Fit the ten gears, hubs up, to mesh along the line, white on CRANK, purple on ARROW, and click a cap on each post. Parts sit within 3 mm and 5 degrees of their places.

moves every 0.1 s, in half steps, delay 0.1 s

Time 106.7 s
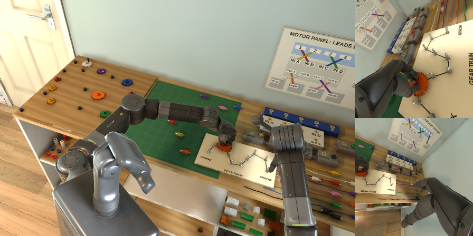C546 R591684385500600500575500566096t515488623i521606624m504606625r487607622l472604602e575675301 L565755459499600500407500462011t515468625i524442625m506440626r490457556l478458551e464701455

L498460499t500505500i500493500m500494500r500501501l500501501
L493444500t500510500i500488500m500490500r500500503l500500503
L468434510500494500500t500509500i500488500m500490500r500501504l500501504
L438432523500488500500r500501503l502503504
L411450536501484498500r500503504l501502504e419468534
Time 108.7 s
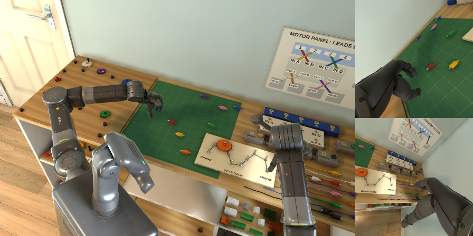C546 R591683385500600500575500566096t515488623i521606624m504606625r487607622l472604602e575675301 L477740492501600500451500413036t515479625i524427625m506427626r490460566l478461560e387698457

L385498536500470500500
L383498535499470502500
L386498534499470502500
L386496534500470500500
L384498533500470500500
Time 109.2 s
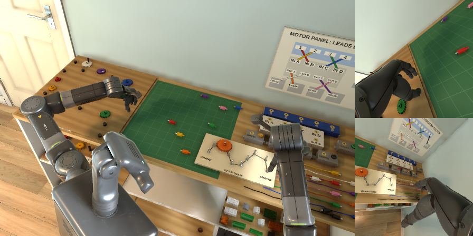C546 R591683385500600500575500566096t515488623i521606624m504606625r487607622l472604602e575675301 L449740501501600500475500403036t515479625i524427625m506427626r490460566l478461560e370701446

Re502500501 L383496532502470501500e451520455
L384496531501472503500
L384498531500472500500
L381498531500472500500
L382496530500472500500
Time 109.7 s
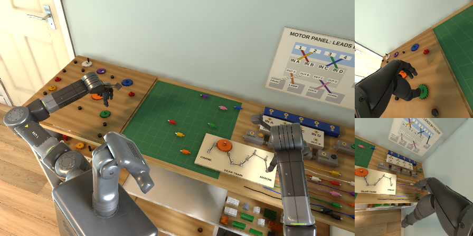C546 R591683385500600500575500566096t515488623i521606624m504606625r487607622l472604602e575676301 L420740509501600500499500400036t515479625i524427625m506427626r490460566l478461560e359705434

L383496528502474501500e473512464
L383496528502474501500e479516470
L383498528502476501500
L381498527499476502500
L380498526499478502500
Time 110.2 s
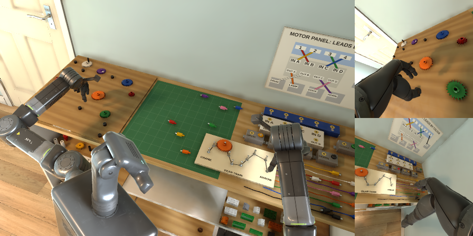C546 R591683385500600500575500566096t515488623i521606624m504606625r487607622l472604602e575675301 L391740517500600500520500402036t515479625i524427625m506427626r490460566l478461560e354708427

L381496527500478500500
L382496525502480501500e495506492
L382498525502482501500e497506493
L385502524502486501500e500502500
L391508523502490501500e502502504
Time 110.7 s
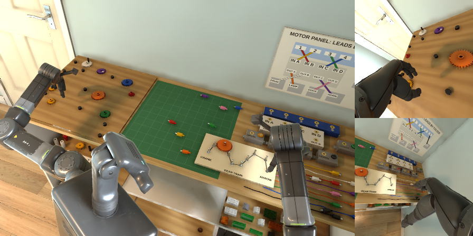C546 R591683385500600500575500566096t515488623i521606624m504606625r487607622l472604602e575675301 L362740523501600500536499407036t515479625i524427625m506427626r490460566l478461560e353708425

L413522518
L438534513502498501500
L464538508
L479536503
L493528500
